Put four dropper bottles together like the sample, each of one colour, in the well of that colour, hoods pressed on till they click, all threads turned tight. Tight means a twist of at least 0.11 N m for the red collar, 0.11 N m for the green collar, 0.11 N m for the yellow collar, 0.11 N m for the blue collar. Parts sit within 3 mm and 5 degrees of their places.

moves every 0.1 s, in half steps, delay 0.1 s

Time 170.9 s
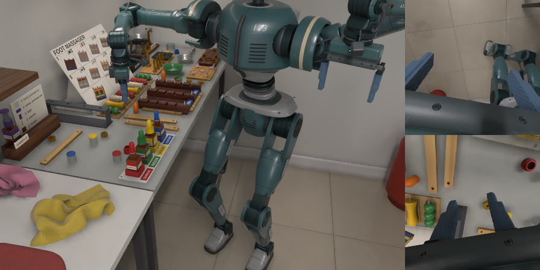C533 R428654558500600501522501402043e431596632 L590600453500600500419500558110e651558494

R447500570500462500500
R447500570500462500500
R445500569502462501500
R445500569502462501500
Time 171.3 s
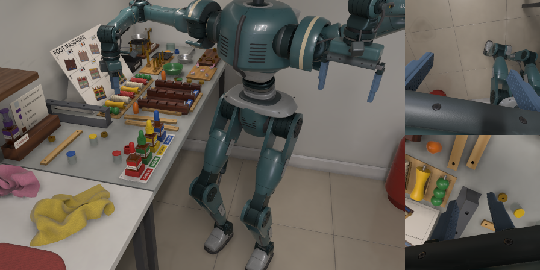C533 R416654573500600501548500412043e439594644 L590600453500600500419500558110e651558494

R447500570500462500500e528500533
R447500570500464500500e528502533
R447500570500464500500e522500523
R445500569500462500500e519498518
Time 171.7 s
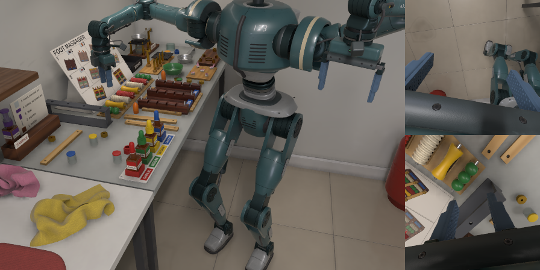C533 R404654588501600500570500428043e445594650 L590600453500600500419500558110e651558494

R448500568502462501500
R449500567502464501500
R452500564500466500500
R461500548500472500500
